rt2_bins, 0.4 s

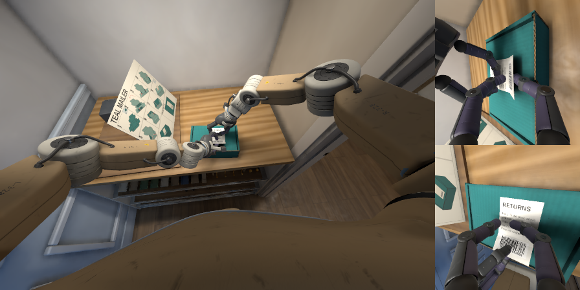R 504 -73 92, 14 42 -90, -9 -90 -43, 14, tips 0 -20 146, 0 11 144. L 452 -72 101, 59 -46 -66, -70 11 -70, 9, tips 0 16 146, 0 -10 146. Base. Head -10 58. Camera 83 -13 667, 52 -9 -85, -17 -99 0

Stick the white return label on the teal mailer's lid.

0 128 128 128 128 128 128 147 128 128 128 128 133 127 128 128 128 128 128 128 238 128 127 128 128 128 128 128 128 128 128 128
